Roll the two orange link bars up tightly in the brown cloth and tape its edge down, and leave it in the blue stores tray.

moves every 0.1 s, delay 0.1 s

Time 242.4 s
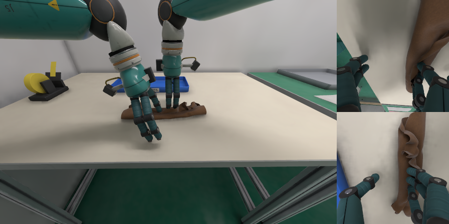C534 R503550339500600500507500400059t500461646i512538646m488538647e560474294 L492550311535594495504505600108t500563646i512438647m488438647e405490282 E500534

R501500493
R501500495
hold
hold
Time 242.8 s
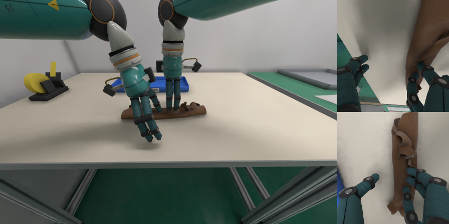C534 R503550336500600500507500400059t500461646i512538646m488538647e563474294 L492550311535594495504505600108t500563646i512438647m488438647e405490282 E500534

hold
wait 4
R499501500
R499503500
R500503500
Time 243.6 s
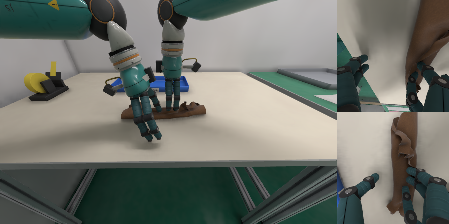C534 R503551336500600500507500400059t500461646i512538646m488538647e562475294 L492550311535594495504505600108t500563646i512438647m488438647e405490282 E500534

R500503500
R500503500500499500500
R500503500
R500500500500500500500 L500500500500500500500
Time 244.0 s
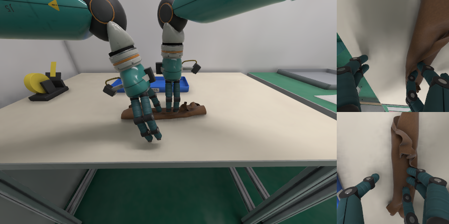C534 R503551336500600500508500400059t500461646i512538646m488538646e562475294 L492550311535594495504505600108t500563646i512438647m488438647e405490282 E500534

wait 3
Rm500501500
hold
L500498501t500495500i500505500m500504500
L500493502
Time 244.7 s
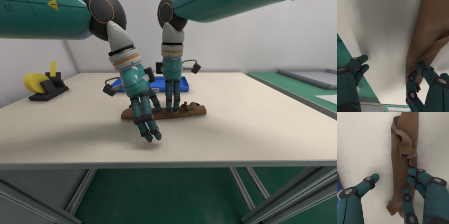C534 R503551336500600500507500400060t500461646i512538646m488538647e562475294 L492550311535594495504504600108t500563646i512438647m488438647e405490282 E500534

L498488506499500501500i500505500m500504500
L494486511497501505500t500498500m500503500
L490487516495501509500t500498501i500503501m500503501
L488488518494501511500t500501500i500501500m500501500
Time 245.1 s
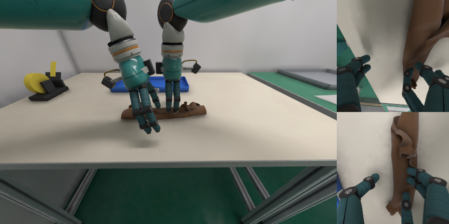C534 R503551336500600500507500400060t500461646i512538646m488538647e562475294 L490545315530595492504507600098t500558646i512443647m488443647e408485285 E500534

L486489518494501511500t500497500i500504500m500503500
L486490519494502510500t500490500i500509500m500509500
L486493519496501507500t500499500i500501500m500500499
L486498519498500504500i500496500
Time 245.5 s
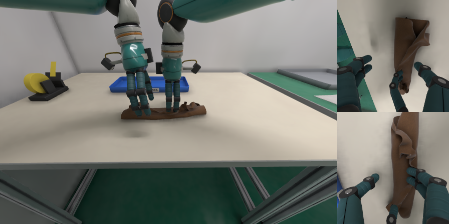C534 R503551336500600500507500400060t500461646i512538646m488538647e562475294 L484540323515597483505516599087t500553646i512449647m488448647e415480289 E500534

L484502519
L485504519
L487503516m500499500
hold
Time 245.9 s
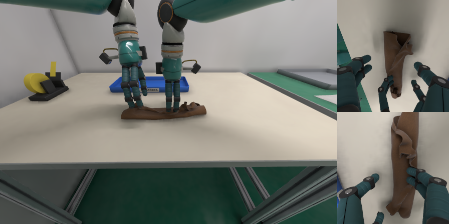C534 R503551336500600500507500400060t500461646i512538646m488538647e562475294 L478541330513597482504518598095t500556646i512444647m488445646e416479290 E500534

L498500502
hold
hold
L499499503502507498500t500497500i500502500m500504501
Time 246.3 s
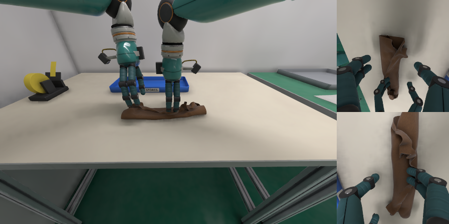C534 R503551336500600500507500400060t500461646i512538646m488538647e562475294 L476541332513598482504517598095t500556646i512444647m488444646e416479290 E500534

L497498505504513496500t500489500i500510500m500512501
L496497506506516495500t500488500i500511500m500513501
L496497506506516495500i500511500m500511500
R501501500 L496496506506516495500i500512500m500511500
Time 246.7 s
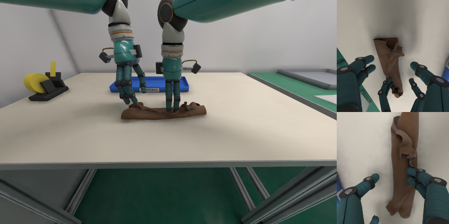C534 R503551336500600500507500400060t500461646i512538646m488538647e562475294 L475540334516598486523510597075t500546646i512453647m488455647e414479289 E500534

L496496506505516495500t500497500i500512500m500511500
Rm500500501 L496497506505516495500t500495500i500512500m500512500
L496498506506516495500t500493500i500512500m500512500
L496497505506516495500t500489500i500512500m500511500
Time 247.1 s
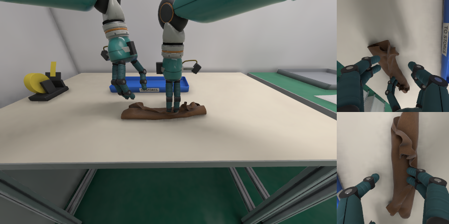C534 R503551336500600500507500400060t500461646i512538646m488538647e562475294 L473539337521597490546499589058t500542646i512466647m488467647e412479288 E500534

L497497505506515495500t500488500i500506500m500506500
L497498506505515494500t500488500i500506500m500504500
L497499505505516495500t500497499i500504499m500505499
Rm500500499 L498500504504516496500t500491497i500510497m500509497
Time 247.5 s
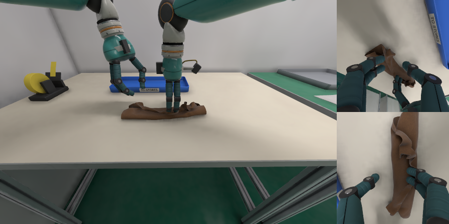C534 R503551336500600500507500400060t500461646i512538646m488538647e562475294 L472538339526596493564488576036t500528646i512475647m488476647e409479287 E500534

R500502500 L500501503503517497500t500496499i500502499m500502499
L501502503501517499500t500490498i500505499m500505499
R500501501 L501502503500517500500t500500501i500496501m500496501
Rm500501501 L501502502500517500500
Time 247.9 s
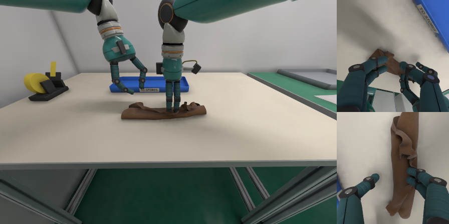C534 R503551336500600500507500400059t500461646i512538646m488538646e562475294 L472538341527596490581483557023t500521644i512481645m488481646e410480287 E500534

L501503502500518500500i500496501
L502503502500518500500i500498501
R500501500 L503504501499518500500
L502505501499517500500
